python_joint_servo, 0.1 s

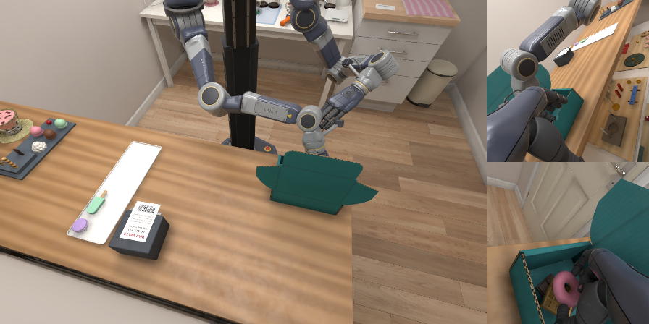R joints -16 66 -64 47 29 -64 47, 608 150 43, 0 0 -100, 97 26 0, 29, tips 16 16 108, 16 77 108, 6 44 66, -10 41 59, -22 40 54. L joints 73 43 -57 104 89 -93 -51, 418 221 135, 10 -26 -96, -35 89 -27, 96, tips 15 12 123, 21 -106 124, 4 -106 125, -13 -107 122, -28 -104 102. Torso joints 590. Base. Camera 955 -162 712, -58 9 -81, 17 98 -1
right.servo_j([-0.271, 1.161, -1.110, 0.814, 0.508, -1.116, 0.819])
right.gripper.move(0.029)
right.move_thumb(0.016, 0.016, 0.108)
right.move_index(0.016, 0.077, 0.108)
right.move_middle(0.006, 0.044, 0.066)
right.move_ring(-0.010, 0.041, 0.059)
right.move_little(-0.022, 0.040, 0.054)
left.servo_j([1.269, 0.743, -1.000, 1.812, 1.558, -1.620, -0.893])
left.gripper.move(0.096)
left.move_thumb(0.015, 0.012, 0.123)
left.move_index(0.021, -0.106, 0.124)
left.move_middle(0.004, -0.106, 0.125)
left.move_ring(-0.013, -0.107, 0.122)
left.move_little(-0.028, -0.104, 0.102)
torso.move(0.590)
base.move(0.000, 0.000, 0.000)

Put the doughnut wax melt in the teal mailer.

right.servo_j([-0.276, 1.139, -1.114, 0.798, 0.492, -1.086, 0.827])
right.gripper.move(0.015)
right.move_thumb(0.016, 0.019, 0.107)
right.move_index(0.016, 0.074, 0.107)
right.move_little(-0.021, 0.040, 0.054)
